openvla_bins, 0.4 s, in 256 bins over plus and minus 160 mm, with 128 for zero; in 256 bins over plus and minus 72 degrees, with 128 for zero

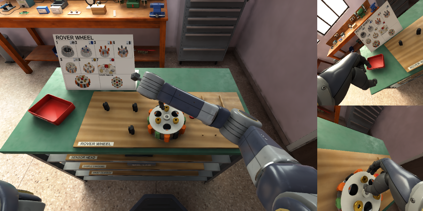R 37 -7 656, 0 62 79, 64 -60 47, 38, tips 15 20 124, 23 73 126, 7 73 125, -10 40 66, -22 39 59. L -498 8 417, 0 62 79, 0 79 -62, 25, tips 15 -19 125, 15 -75 126, 6 -44 75, -10 -40 66, -21 -39 59. Base. Head 0 52. Camera 637, 0 -61 -79

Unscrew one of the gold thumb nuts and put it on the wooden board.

128 134 138 128 128 128 80 128 130 128 128 125 128 128 125 128 127 127 128 128 128 128 128 128 128 128 128 128 67 128 128 128 128 128 128 128 128 128 128 128 128 128 128 128 128 128 128 128 128
